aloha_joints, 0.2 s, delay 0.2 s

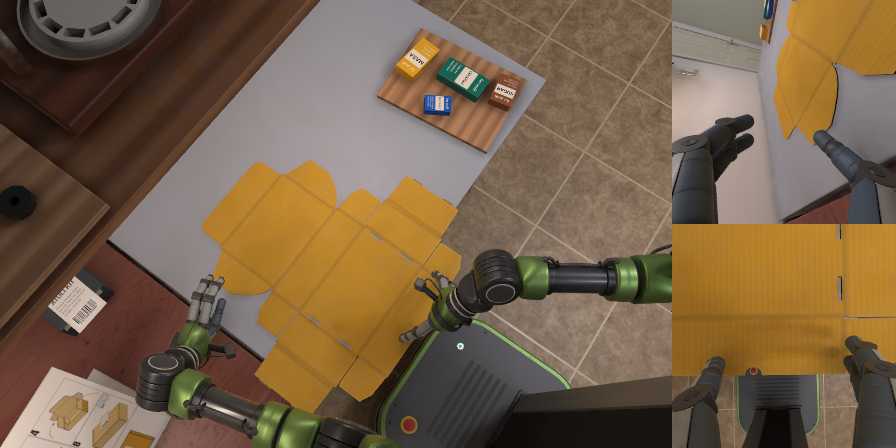R joints -35 -29 119 28 -57 105, 310 -42 782, 34 -1 -94, 6 -100 3, 126, tips 0 -75 146, 12 74 147, -12 74 147. L joints 16 28 53 31 -84 -86, 659 190 830, 32 -89 -33, -22 27 -94, 65, tips 0 41 146, 12 -41 147, -12 -41 147. Torso joints 637. Base. Camera 330 244 1994, 18 -26 -95, -81 -59 0
[0.276, 0.488, 0.919, 0.544, -1.460, -1.508, 0.51, 0.000, 0.041, 0.146, 0.012, -0.041, 0.147, -0.012, -0.041, 0.147, -0.608, -0.511, 2.082, 0.491, -0.995, 1.837, 1.00, 0.000, -0.075, 0.146, 0.012, 0.074, 0.147, -0.012, 0.074, 0.147, 0.637, 0.000, 0.000, 0.000]

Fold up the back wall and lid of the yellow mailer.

[0.270, 0.497, 0.876, 0.546, -1.429, -1.520, 0.53, 0.000, 0.042, 0.146, 0.012, -0.041, 0.146, -0.012, -0.041, 0.146, -0.596, -0.508, 2.046, 0.508, -0.973, 1.806, 1.00, 0.000, -0.074, 0.146, 0.012, 0.074, 0.147, -0.012, 0.074, 0.147, 0.636, 0.000, 0.000, 0.000]
